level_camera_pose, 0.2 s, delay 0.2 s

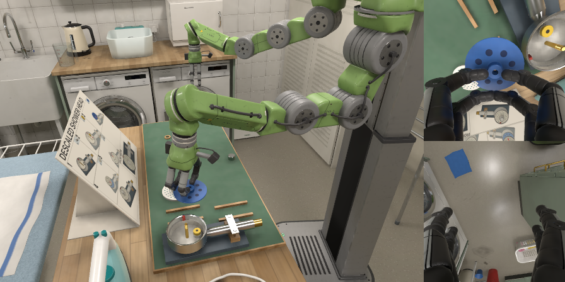R -97 567 1554, 0 100 0, 3 0 -100, 126, tips 18 -74 147, 18 74 147, -18 74 147, -18 -74 147. L -90 540 641, -9 99 5, -32 1 -95, 17, tips 18 17 131, 18 -16 131, -18 -6 130, -18 6 130. Base. Camera 653, -1 53 85, 100 2 0
R476642638500600500503500400126t500500500i500500500m500500500r500500500 L477635410491599505468501405017t500500500i500500500m500500500r500500500 B500500500

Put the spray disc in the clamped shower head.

L477634389491599505459501409002t500491495i500514493m500510494r500490494
